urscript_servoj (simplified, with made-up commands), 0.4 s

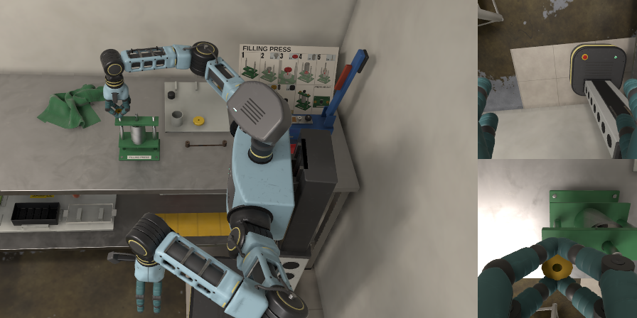R joints 91 61 -86 84 90 -95 -163, 519 -367 218, 0 0 -100, -99 -11 0, 0, tips 19 -4 130, 19 4 130, -19 3 130, -19 -4 131. L joints 27 122 2 123 -48 98 -61, 303 342 391, 0 0 -100, -1 -100 0, 112, tips 19 66 131, 19 -66 131, -19 -66 131, -19 66 131. Torso joints 715. Base. Camera 203 808 1450, -7 -63 -78, -99 -1 10
right: servoj([1.5917, 1.0611, -1.4990, 1.4671, 1.5767, -1.6608, -2.8448])
right: rq_move(255)
right: set_thumb([0.019, -0.004, 0.130])
right: set_index([0.019, 0.004, 0.130])
right: set_middle([-0.019, 0.003, 0.130])
right: set_ring([-0.019, -0.004, 0.131])
left: servoj([0.4670, 2.1216, 0.0409, 2.1470, -0.8460, 1.7183, -1.0669])
left: rq_move(0)
left: set_thumb([0.019, 0.066, 0.131])
left: set_index([0.019, -0.066, 0.131])
left: set_middle([-0.019, -0.066, 0.131])
left: set_ring([-0.019, 0.066, 0.131])
set_torso([0.715])
set_base([0.000, 0.000, 0.0000])

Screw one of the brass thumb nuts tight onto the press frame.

right: servoj([1.5701, 1.0678, -1.5071, 1.4849, 1.5584, -1.6330, -2.8437])
right: set_thumb([0.018, 0.000, 0.128])
right: set_index([0.019, -0.003, 0.127])
right: set_middle([-0.019, -0.005, 0.126])
right: set_ring([-0.019, 0.005, 0.126])
set_base([0.000, 0.000, -0.0001])
